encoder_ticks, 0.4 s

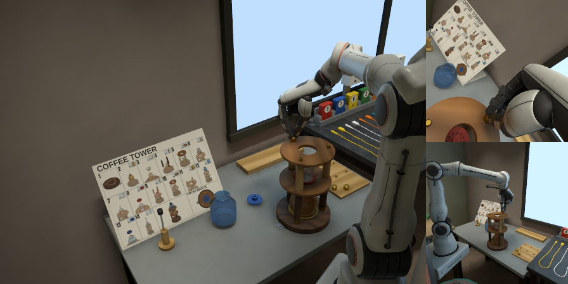R joints 51 -6 108 15 74 -94, 447 -279 315, 0 -1 -100, 99 17 -1, 0, tips 21 61 176, 34 74 179, 9 75 177, -14 58 86, -30 57 77. Torso joints 397. Base. Camera -84 663 935, 59 -62 -52, -75 -66 -7
2628,1983,3273,2218,2891,980,0,21,61,176,34,74,179,9,75,177,-14,58,86,-30,57,77,397,0,0,2048

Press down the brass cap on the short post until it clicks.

2631,1988,3294,2229,2870,971,0,22,70,173,33,68,176,9,72,176,-14,59,83,-31,58,75,396,0,0,2048
